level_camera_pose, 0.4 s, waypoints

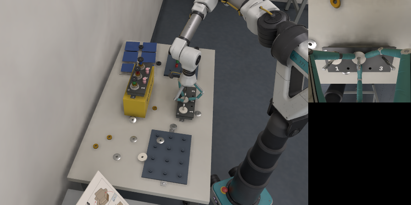R 173 1050 966, 0 100 0, 64 0 77, 32, tips 0 -20 165, 21 12 167, -20 12 167. Base. Camera 1063, 1 74 67, 100 -2 0
R543763492500600500564500577032t500500500i500500500m500500500 B500500500

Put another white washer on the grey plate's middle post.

R543763491500600500564500577046t500489503i504503501m496502501
